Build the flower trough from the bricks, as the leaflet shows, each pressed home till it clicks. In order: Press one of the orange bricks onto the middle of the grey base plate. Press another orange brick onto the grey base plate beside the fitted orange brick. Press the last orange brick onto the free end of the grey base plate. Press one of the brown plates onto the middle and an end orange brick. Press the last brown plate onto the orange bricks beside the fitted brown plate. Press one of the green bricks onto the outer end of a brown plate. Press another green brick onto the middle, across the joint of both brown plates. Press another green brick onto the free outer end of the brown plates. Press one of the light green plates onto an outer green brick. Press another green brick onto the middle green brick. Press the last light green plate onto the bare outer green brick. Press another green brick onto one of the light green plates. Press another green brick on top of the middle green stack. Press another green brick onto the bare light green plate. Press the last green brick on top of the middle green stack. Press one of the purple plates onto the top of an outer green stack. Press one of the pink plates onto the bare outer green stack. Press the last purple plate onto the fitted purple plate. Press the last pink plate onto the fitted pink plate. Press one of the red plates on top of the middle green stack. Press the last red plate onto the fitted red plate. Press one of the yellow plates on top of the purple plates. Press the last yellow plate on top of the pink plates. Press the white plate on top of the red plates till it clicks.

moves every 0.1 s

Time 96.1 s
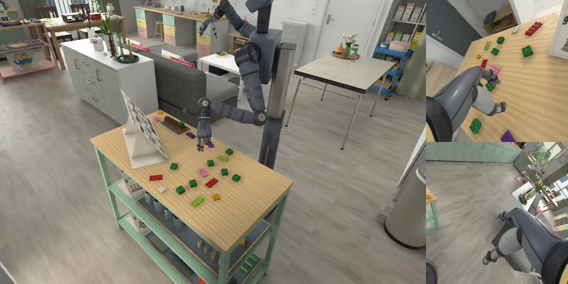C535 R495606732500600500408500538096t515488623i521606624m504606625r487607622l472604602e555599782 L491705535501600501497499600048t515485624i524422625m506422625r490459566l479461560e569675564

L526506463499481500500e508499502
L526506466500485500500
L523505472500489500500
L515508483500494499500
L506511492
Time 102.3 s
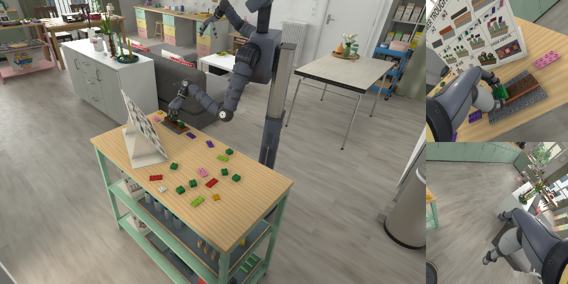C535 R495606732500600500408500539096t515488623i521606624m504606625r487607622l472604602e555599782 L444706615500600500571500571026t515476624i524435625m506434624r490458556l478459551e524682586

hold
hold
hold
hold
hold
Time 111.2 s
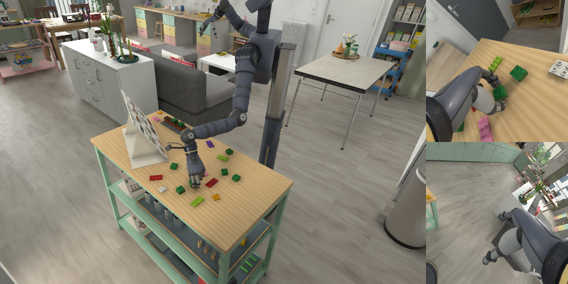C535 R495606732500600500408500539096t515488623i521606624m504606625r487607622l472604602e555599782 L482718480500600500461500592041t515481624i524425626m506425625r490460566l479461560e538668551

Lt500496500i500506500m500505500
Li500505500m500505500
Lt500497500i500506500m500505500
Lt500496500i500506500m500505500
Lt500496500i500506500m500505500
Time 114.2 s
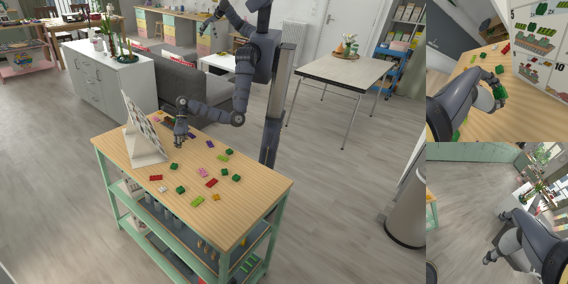C535 R495606732500600500408500539096t515488623i521606624m504606625r487607622l472604602e555599782 L459704540500600500504500600026t515476624i523435625m506435625r490457556l478458551e537678566

L477498548500515500500
L477498548501515500500e483501509
L476498547501514500500
L476498547501514500500
L477499548501514500500
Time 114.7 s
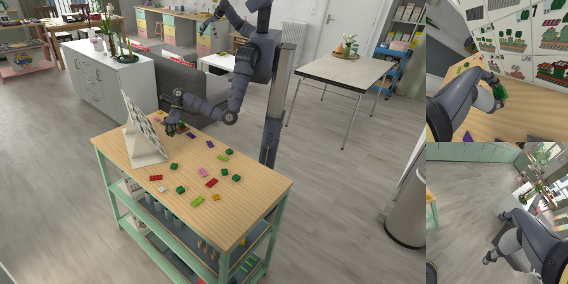C535 R495606732500600500408500539096t515488623i521606624m504606625r487607622l472604602e555599782 L444703568501600500533500594026t515476624i523435625m506435625r490457556l478458551e527679572

L477499548500514501500
L478499549500513501500
L480500550501512500500
L482500550501512500500e481498520
L486500551501511500500
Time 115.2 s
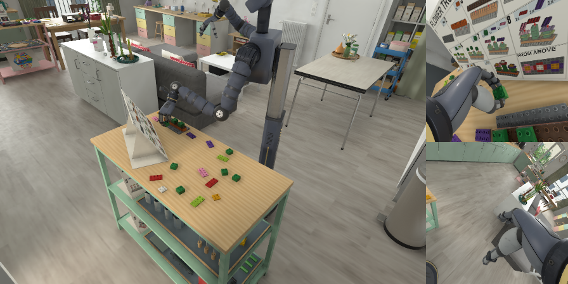C535 R495606732500600500408500539096t515488623i521606624m504606625r487607622l472604602e555599782 L432703595500600500555500584026t515476624i523435625m506435625r490457556l478458551e516679583

L491500552500510500500
L497501553500510500500
L503502549501509501500
L508502543501506501500
L509505530500503500500t501475492
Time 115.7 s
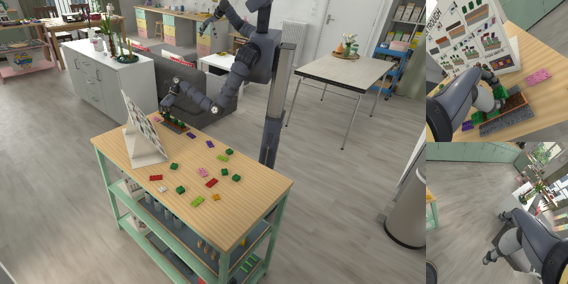C535 R495606732500600500408500539096t515488623i521606624m504606625r487607622l472604602e555599782 L431704622500600500568500574026t515476624i523435625m506435625r490457556l478458551e512679596

L505510514500502500500
L502511503
L500506500501500500500
hold
hold
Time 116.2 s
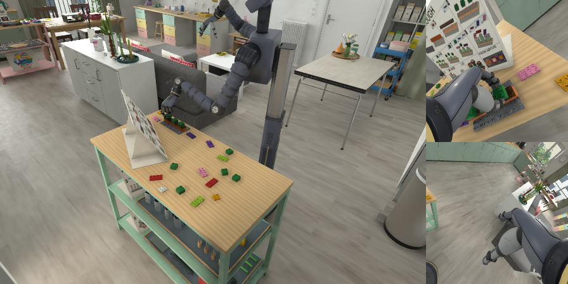C535 R495606732500600500408500538096t515488623i521606624m504606625r487607622l472604602e555599782 L432707626500600500569500573026t514476624i523435625m506434625r490457556l478458551e513680598

hold
L500502500500499501500e499500498
L500504499500497501500e500500498
L500504499
L500502500
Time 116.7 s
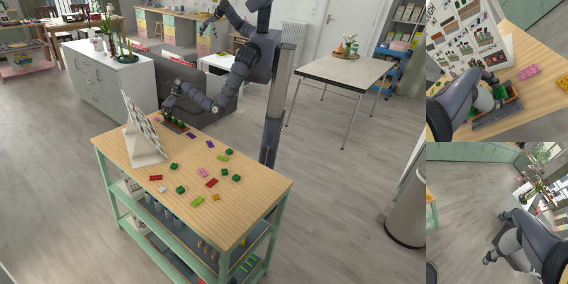C535 R495606732500600500408500539096t515488623i521606624m504606625r487607622l472604602e555599782 L432708625499600500567500574026t514476624i523435625m506434625r490457556l478458551e513680598

L500501500
L501501500
hold
hold
Lt503476493
L500501500
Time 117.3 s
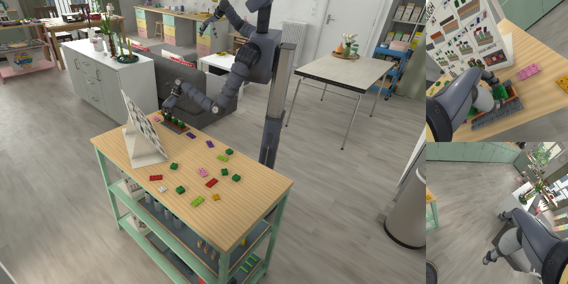C535 R495606732500600500408500539096t515488623i521606624m504606625r487607622l472604602e555599782 L432709625499600500567500574026t514476624i523435625m506434625r490457556l478458551e514680598

hold
hold
L501504500t503471490i499515495m500513495
L501508501t505461484i498520493m499518492
L502512501t505460483i497521492m499519492
L502515501t506459482i496522492m499520491
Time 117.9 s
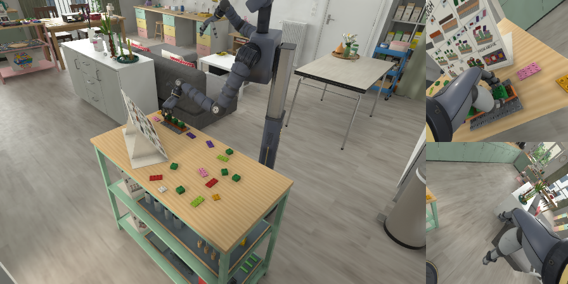C535 R496606732500600500408500538096t515488623i521606624m504606625r487607622l472604602e555599782 L432710626498600500567501574025t514475624i524435625m506434625r490457556l478458551e514680598

L502517501i497522492
L502520501
L502520501
hold
hold
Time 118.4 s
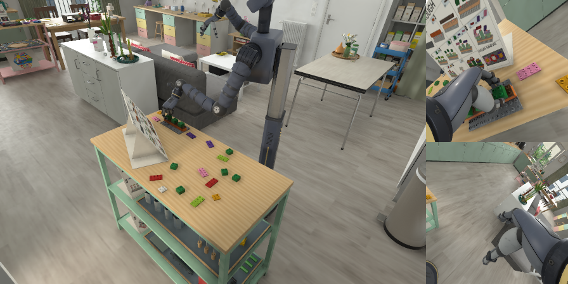C535 R496606732500600500408500538096t515488623i521606624m504606625r487607622l472604602e555599782 L432710626497600500566502575025t514475624i525435625m506435624r490457556l478458551e514681598

L502514501
L501509501
L500505500
L500501500
L500500500
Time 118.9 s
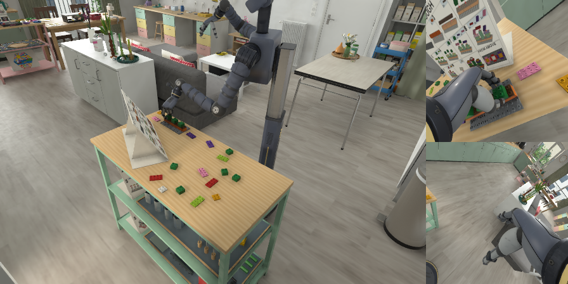C535 R495606732500600500408500539096t515488623i521606624m504606625r487607622l472604602e555599782 L432710625499600500567501574025t515475624i525435625m507435625r490457556l478458551e514681598

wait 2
Lt503468489i497516495m499515494
L500499501500500500500t501489498i499506499m500505499
L500495501t500501500i500499500m500499500
L500490500t500502500i500498500m500498500
L500482496500502500500t500502500i500496500m500497500
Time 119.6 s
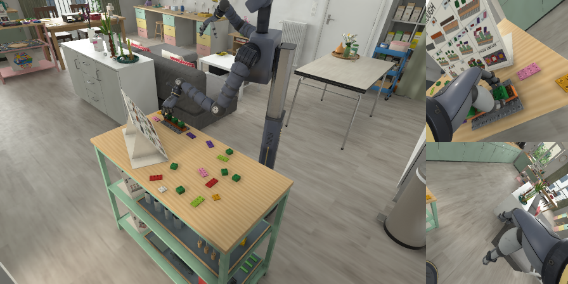C535 R495606732500600500408500539096t515488623i521606624m504606625r487607622l472604602e555599782 L432708626499600500567501574030t514478624i525434626m507433625r490457556l478458551e514680599

L500478490500504500500t500503500i500496500m500496500
L499481474500505500500t501509500i500489500m500489500r500502504l500502503
L500489459500504499500t501507500i499490500m500491500r500501504l500501503e504497466
L501495456500499499500t500504500r500502507l501502506
L501500463500494500500l500501504
